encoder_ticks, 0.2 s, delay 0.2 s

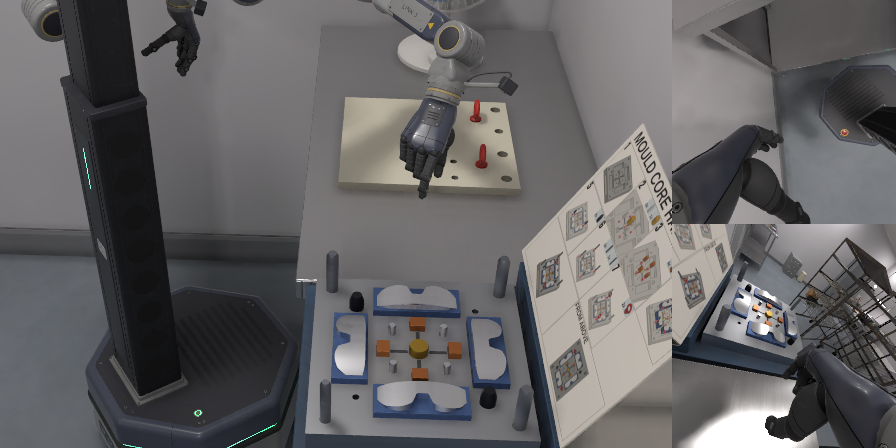R joints -5 73 95 91 -109 -70 69, 260 -540 155, -4 -1 -100, -86 -51 4, 38, tips 15 10 124, 15 83 126, 6 44 74, -10 40 66, -21 39 60. L joints -11 -41 13 135 -1 -100 0, 117 258 63, -67 14 -73, -75 -9 66, 96, tips 15 12 123, 21 -106 124, 4 -106 125, -13 -107 122, -28 -104 102. Torso joints 691. Base. Camera -598 -1546 1087, 43 66 -62, 84 -54 1
1996,2878,3127,3085,804,1257,2836,38,15,10,124,15,83,126,6,44,74,-10,40,66,-21,39,60,1924,1581,2196,3586,2037,913,2043,96,15,12,123,21,-106,124,4,-106,125,-13,-107,122,-28,-104,102,691,0,0,2048

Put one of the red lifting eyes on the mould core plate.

1899,2877,3123,2986,786,1216,2928,35,15,11,124,15,82,125,7,43,74,-10,41,66,-20,39,60,1924,1580,2196,3585,2037,915,2043,96,15,12,123,21,-106,124,4,-106,125,-13,-107,122,-28,-104,102,691,0,0,2048
